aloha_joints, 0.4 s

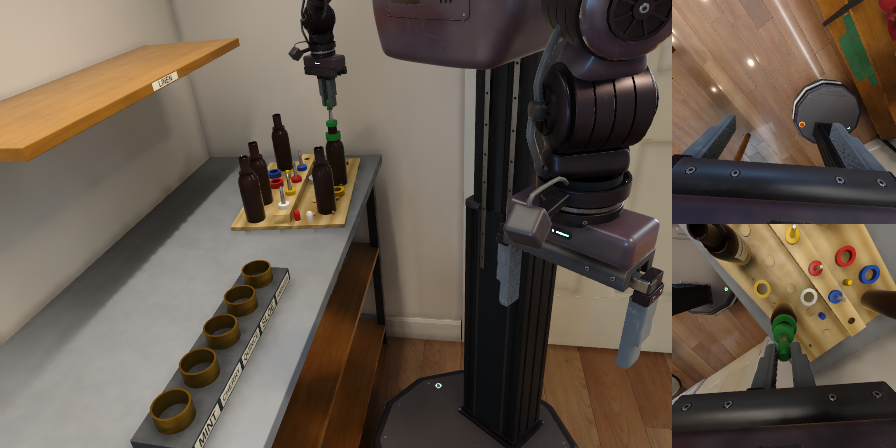R joints 17 131 -123 115 8 14 62, -68 -551 252, 0 0 -100, 15 -99 0, 15. L joints -29 98 14 125 -74 -3 127, 336 365 297, 0 0 -100, 0 -100 0, 110. Torso joints 930. Base. Camera 708 554 637, -49 -72 -49, -79 61 -11
[-0.507, 1.709, 0.248, 2.177, -1.286, -0.047, 2.222, 1.00, 0.300, 2.284, -2.142, 2.006, 0.144, 0.244, 1.088, 0.14, 0.930, 0.000, 0.000, 0.000]

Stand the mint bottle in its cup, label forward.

[-0.508, 1.709, 0.248, 2.177, -1.285, -0.047, 2.222, 1.00, 0.299, 2.286, -2.141, 2.007, 0.144, 0.244, 1.088, 0.45, 0.930, 0.000, 0.000, 0.000]
